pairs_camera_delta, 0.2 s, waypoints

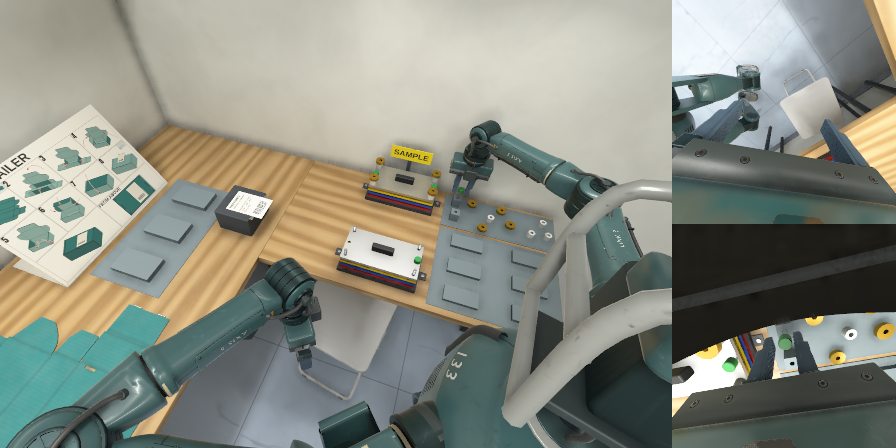R 392 -110 1045, -1 61 80, 95 25 -18, 26. L -75 221 665, -2 63 78, -30 -75 60, 110. Base. Camera 1654, 2 -63 -77

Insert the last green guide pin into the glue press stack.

R: position x=+1 y=+0 z=+0 rotation rx=+0.0 ry=+0.3 rz=+0.3 grip=-12 | base forward=+0 left=+0 turn_left=+0.0
